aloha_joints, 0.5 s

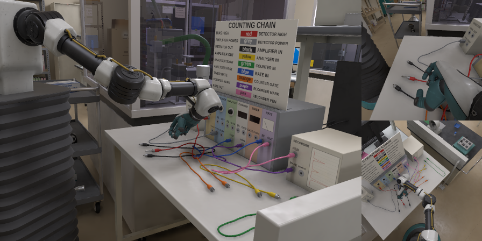R joints 9 60 68 103 -96 -50, 316 -481 873, -42 35 -84, 71 70 -7, 15, tips 17 26 106, 18 68 108, 6 44 74, -10 40 66, -21 40 59. Torso joints 380. Base. Camera -649 -1091 1266, 83 49 -27, 51 -86 3
[0.163, 1.043, 1.189, 1.793, -1.671, -0.871, 0.16, 0.017, 0.026, 0.106, 0.018, 0.068, 0.108, 0.006, 0.044, 0.074, -0.010, 0.040, 0.066, -0.021, 0.040, 0.059, 0.380, 0.000, 0.000, 0.000]

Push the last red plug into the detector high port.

[0.174, 1.038, 1.170, 1.786, -1.679, -0.881, 0.16, 0.017, 0.026, 0.106, 0.018, 0.068, 0.108, 0.006, 0.044, 0.074, -0.010, 0.040, 0.066, -0.021, 0.040, 0.059, 0.380, 0.002, 0.019, 0.048]
